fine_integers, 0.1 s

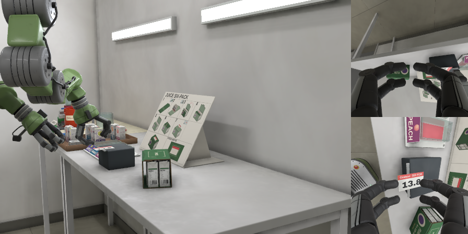R 465 56 107, 37 -13 -92, 87 -31 39, 39, tips 18 -28 131, 18 28 131, -18 28 131, -18 -28 131. L 273 11 124, 53 -44 -72, 64 77 0, 12, tips 18 14 131, 18 -14 130, -18 -15 130, -18 15 130. Base. Camera -457 -1174 387, 74 66 -13, 67 -75 -2
46462,5566,10711,22823,16085,3282,3936,1831,-2773,13068,1842,2764,13089,-1842,2805,13087,-1842,-2806,13084,27291,1138,12376,8117,22577,-3318,1240,1845,1419,13066,1842,-1422,13047,-1842,-1465,13035,-1842,1466,13037,0,0,0

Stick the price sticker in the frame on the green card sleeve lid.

46478,5528,10450,22823,16090,3295,3985,1831,-2767,13069,1842,2809,13115,-1842,2780,13128,-1842,-2832,13093,27296,1120,12367,8128,22591,-3300,1306,1845,1472,13040,1842,-1466,13034,-1842,-1439,13021,-1842,1408,13075,5,-5,2
